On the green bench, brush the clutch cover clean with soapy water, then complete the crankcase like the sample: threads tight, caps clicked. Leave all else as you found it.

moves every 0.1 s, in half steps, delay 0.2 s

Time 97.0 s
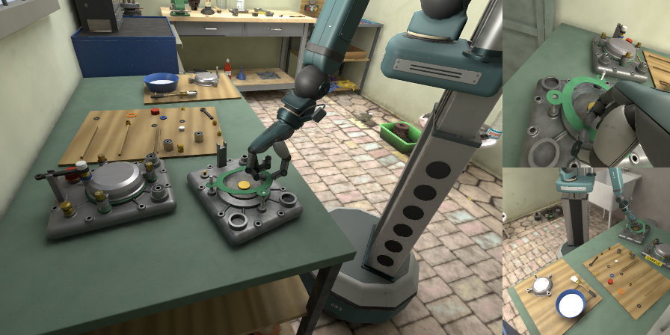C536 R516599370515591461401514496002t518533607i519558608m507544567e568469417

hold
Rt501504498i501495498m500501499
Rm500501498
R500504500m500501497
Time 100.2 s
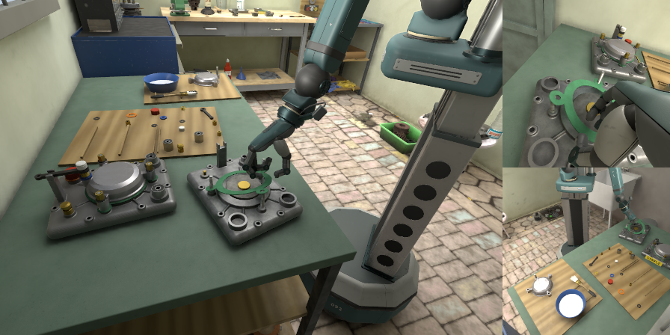C536 R516597371515591462401514496013t517528607i517567608m507544574e568468418

R501456526500504500500
R500474517
R499488508
hold
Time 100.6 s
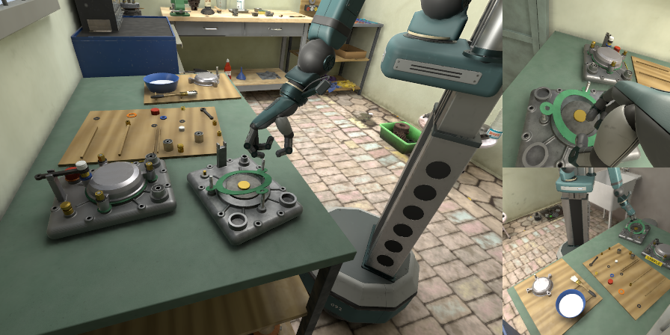C536 R516586376513591461401514499012t517528607i517566608m507544574e572459423

hold
hold
R500516500499500504500t500498500i500502500
R501530498495498507500
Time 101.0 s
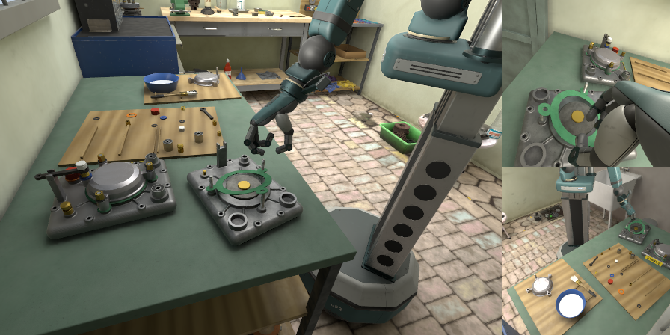C536 R516585376513591461401514499012t517528607i517566608m507544574e573457423

R501538496494498511500
R501536496494498511500
R501522498497498508500
R500508500
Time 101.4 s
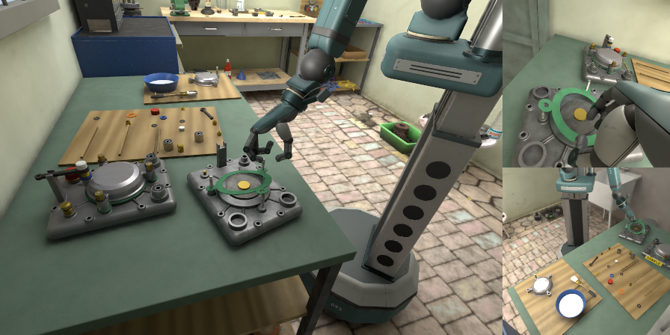C536 R516591376509591459400508497015t517526607i517568608m507544574e571461422

hold
hold
R498512495
R498524489501498498500
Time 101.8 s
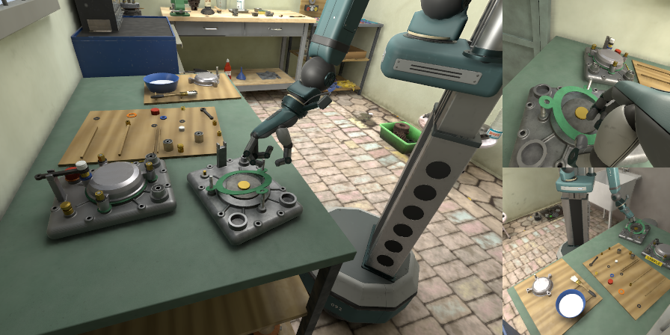C536 R516593376507591458400506496015t517526607i517568608m507544574e569464421

R498530487
R500528487503496499500
R501522492
R502518494
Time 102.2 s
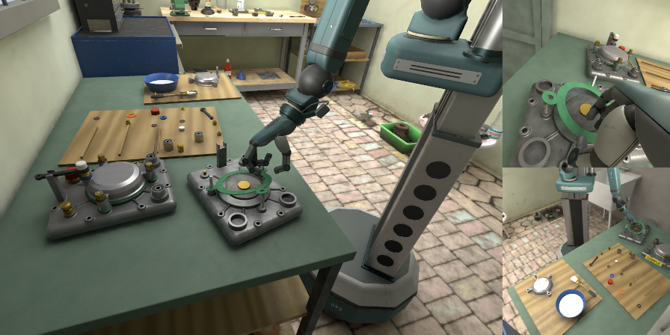C536 R515598374508591459400507495015t517526607i517568608m507544574e568468419

hold
hold
hold
Rt501505500i501495500
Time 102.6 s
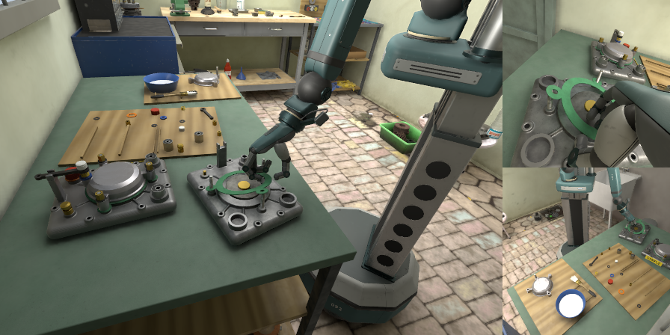C536 R516601372509591459400507494015t517526607i517568608m507544574e567471418

hold
Ri500495500
Ri500495500
Rt500501500i500495500
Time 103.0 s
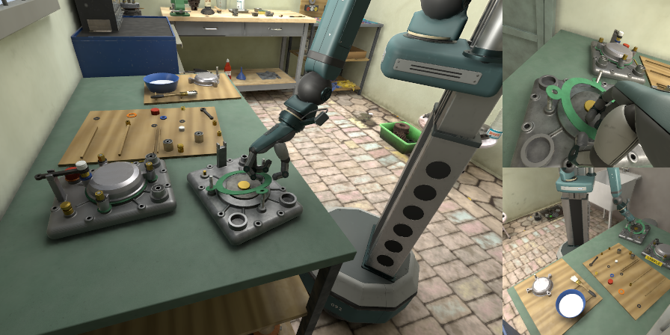C536 R516601372509591459400507494009t518530607i518564608m507544574e567471418

Rt500502500i501495500
Rt500503500i501495500
Rt500504500i501495500
Rt500501500i500497500
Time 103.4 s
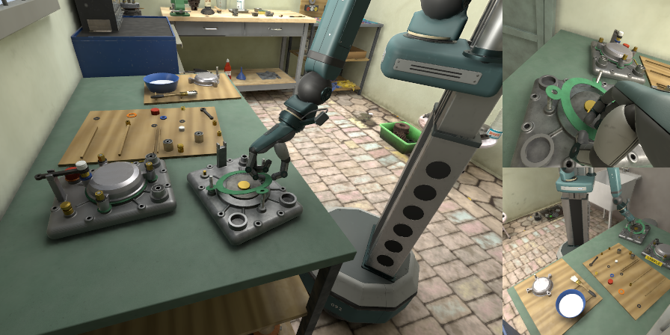C536 R516601372509591459400507494004t518532607i518559608m507544574e567471418

Rt500501498i500498498
Rt500503497i500496497m500500497
Rt500505496i501495496
Rm500500497
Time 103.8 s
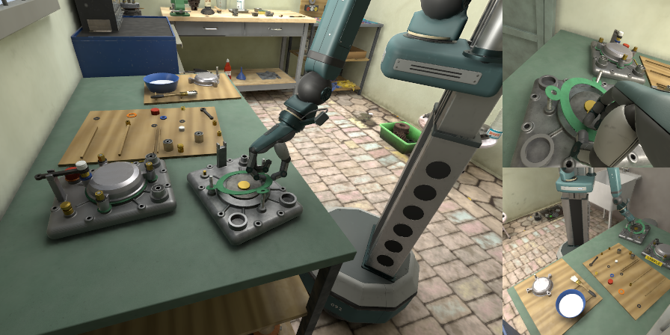C536 R516601372509591459400507494003t518532607i518557608m507544574e567471418

Rt500504497m500500497
Rm500500497
R500498500t500504498m500500497
R500494500
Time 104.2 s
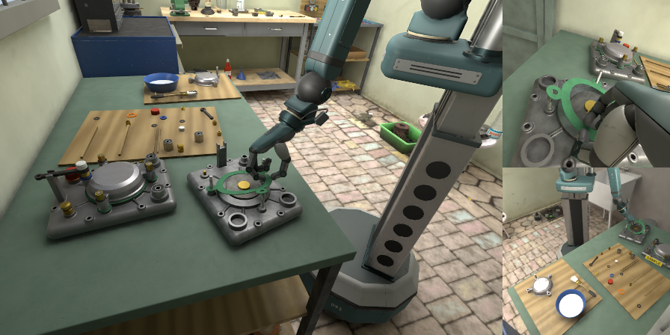C536 R516601372509591459400507494003t518533606i518558608m507544570e567471418

R502490501m500500497
R502486501
R500488500
R500490500i501493496m500500497
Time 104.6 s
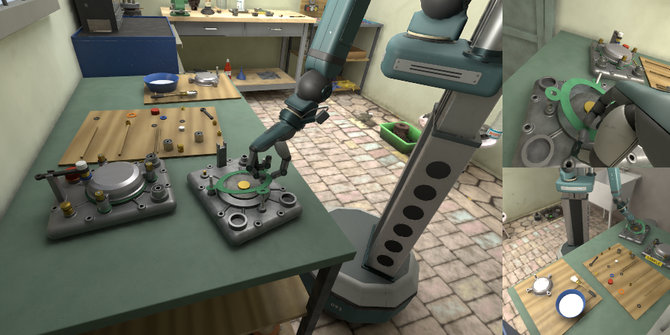C536 R516600372509591459400507494003t518533606i518558608m507544567e567470418

hold
hold
Rm500501499
hold
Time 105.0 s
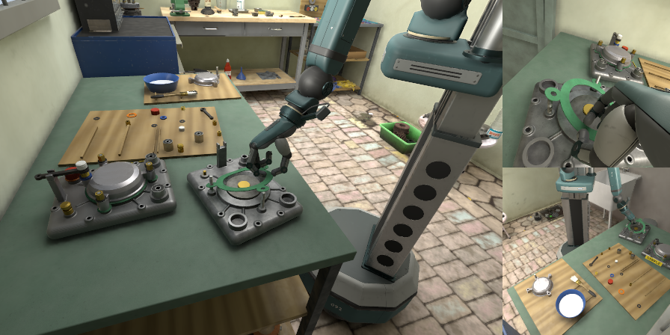C536 R516598372509591459400507494003t518533606i518558608m507544564e568469418

hold
R499496502
R499490502
R500484500
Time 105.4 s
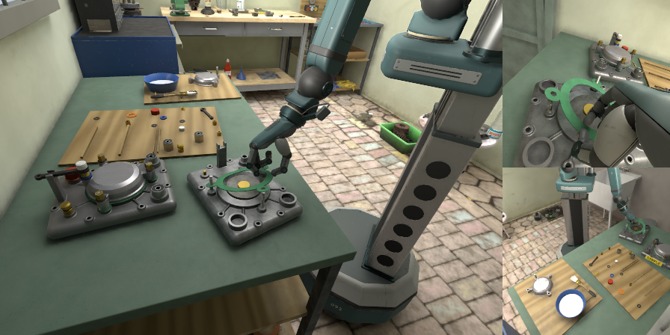C536 R516598372509591459400507494003t518533606i518558608m507545563e568469418

R500482500
R500480500
R500480500
R500480500
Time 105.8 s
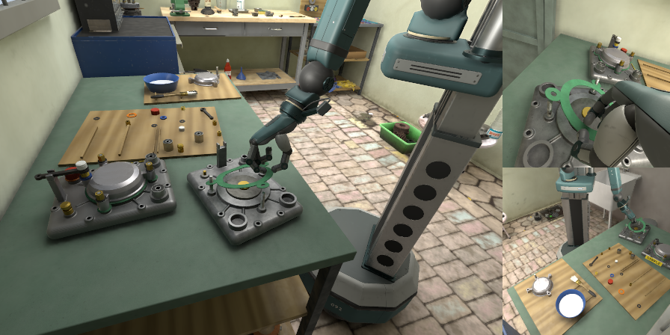C536 R515595372509591459400507494003t518533606i518558608m507545563e569466419

R500480500
R500478500
R500476500
R502472501
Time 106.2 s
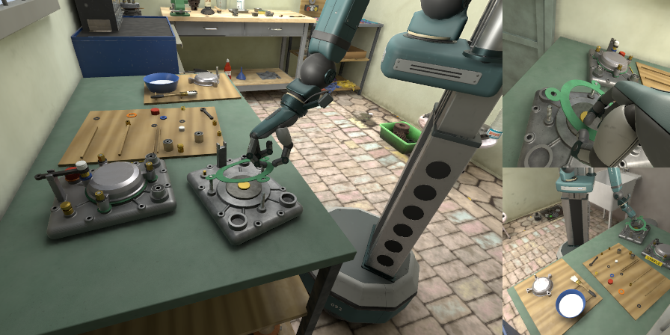C536 R515591372509591459400507494003t518533606i518558608m507545563e570463420

R502474501
R500484500
hold
R500500500
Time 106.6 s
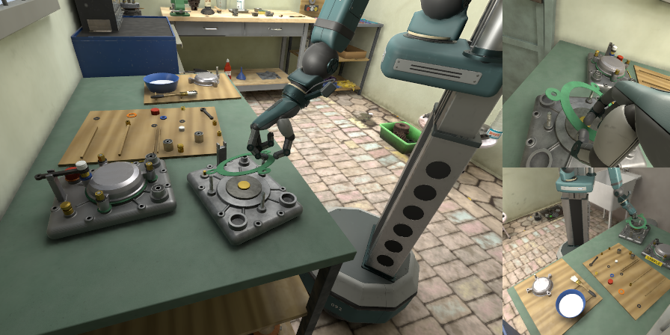C536 R516586372509591459400507494003t518533606i518558608m507545563e573459421

hold
R500496500
R497484501
R491470501501498503500
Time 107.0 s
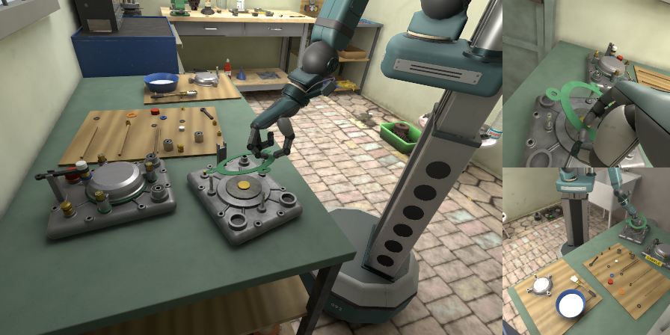C536 R516586372509591459400507494003t518533606i518558608m507545563e573459422

R460462505505494508500
R427462508512488513500
R403468510515486516500
R394474511517484517500
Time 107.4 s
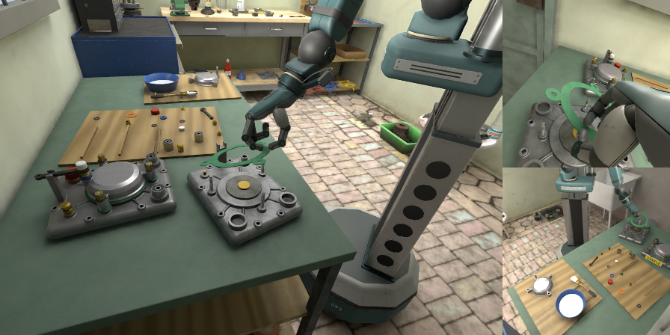C536 R510580373507592462400504491003t518533606i518558608m507545563e574456423

R396478511519484518500
R402478513517484517500
R424484511514488514500
R449488507509492510500
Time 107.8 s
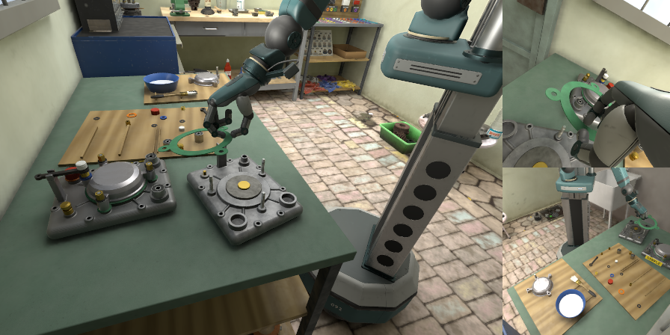C536 R489575375500597475402495480003t518533606i518558608m507545563e569460426

R475494506504496506500
R490498503t499503498
hold
hold
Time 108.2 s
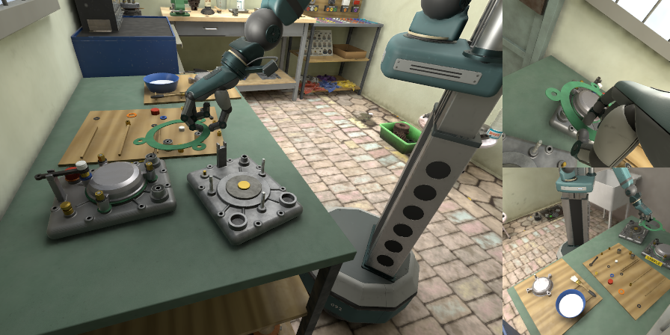C536 R479573377496598480404490474003t518533606i518558608m507545563e566464428

B500500500
B493500497
B481500492
B467500491
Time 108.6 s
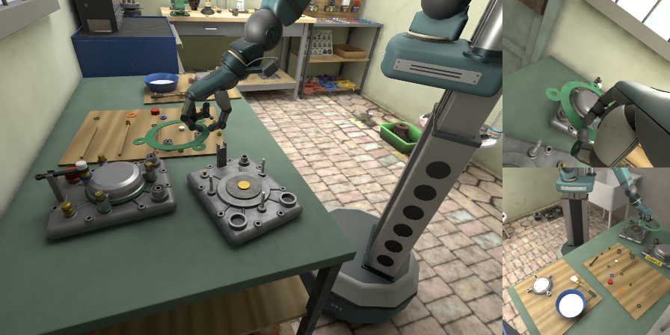C536 R479573377495598480404490474003t518533606i518558608m507545563e565464428

B455500494
B445499490
B438499485
B435499482
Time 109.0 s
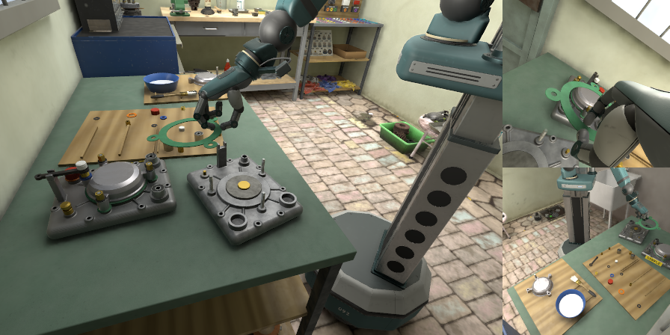C536 R487573379494598480403490480003t518533606i518558608m507545563e574464425

B435499478
R499500502t499503499i502493495 B438499478
B445499479
R499500504 B454499482
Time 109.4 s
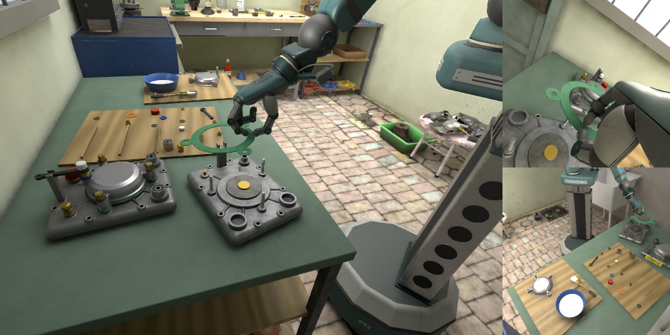C536 R505573374493598481401490486003t518533606i518558608m507545563e594464415

R499500502 B466499486
B480498491
hold
Rt500505496i500495498
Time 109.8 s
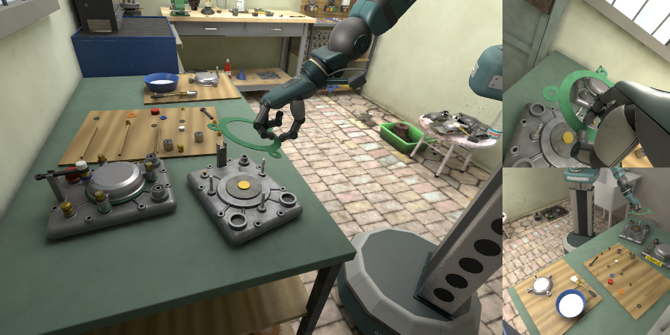C536 R517572370492598481401490491004t518532608i520556606m507545563e609464407

hold
hold
hold
hold
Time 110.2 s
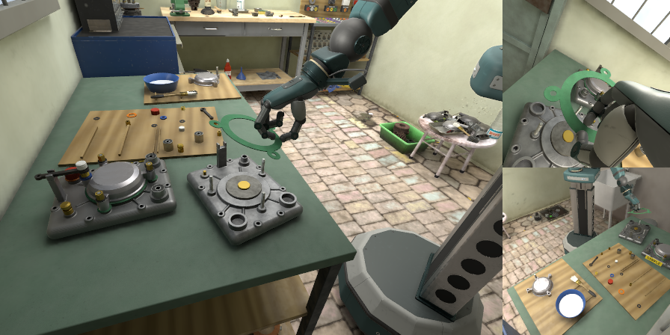C536 R517573371492598481401490491004t518532608i519556606m507545563e610464406

hold
R499512502 B500500500
R497530503i501496499
R493554508
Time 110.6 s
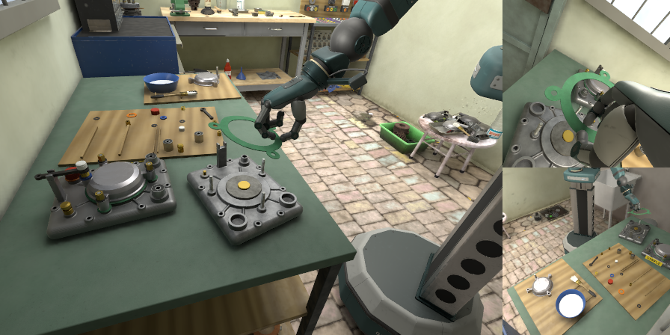C536 R517573371492598481401490491004t518532608i519556606m507545563e610464406

R490568509500502500500
R494560506
R497542503
R500520500
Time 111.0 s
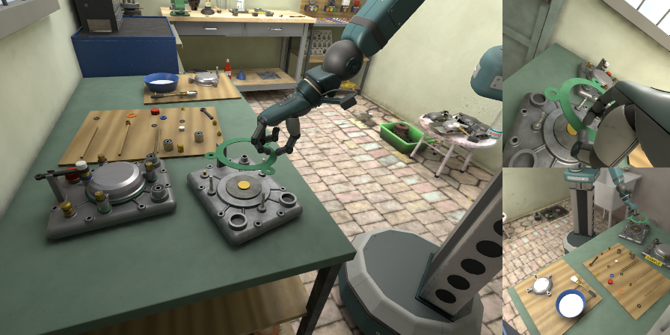C536 R516584372492598481401491492003t518533607i519557608m507545563e607471406

R500508500
hold
hold
R499506502499502496500
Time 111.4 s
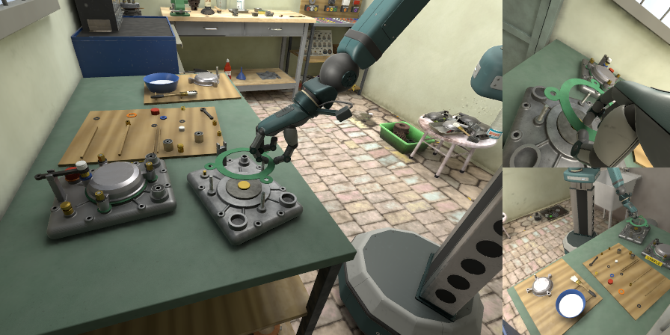C536 R515588372492598481401490492003t518533607i519557608m507545563e605475405

R499514502499504491500
R499518502499504491500
R499518502499504491500
R499510502
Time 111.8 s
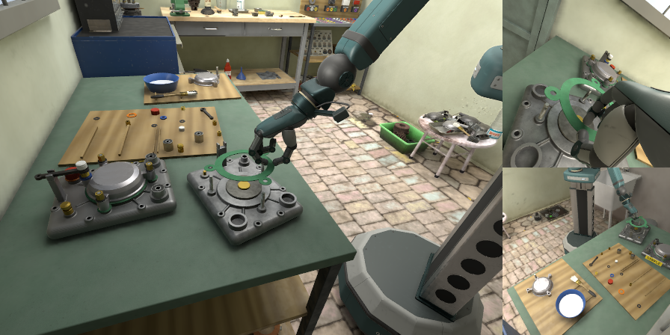C536 R515590373496598481400494494003t518533607i519557608m507545563e604476405

hold
hold
R500506500
R501510498
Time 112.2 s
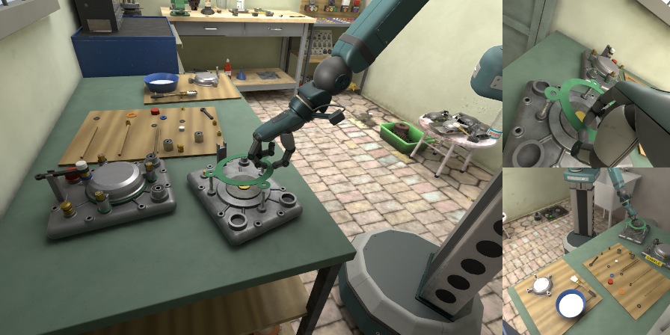C536 R515592373498598481400497495003t518533607i519558608m507545563e603478405

R501510498
R500506500
hold
R502502501
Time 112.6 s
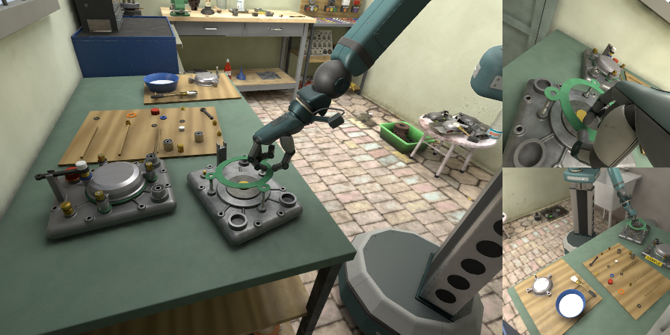C536 R515594372498598481400497495003t518533607i519558608m507545563e603480405

hold
R500500500
R500500500
R500502500
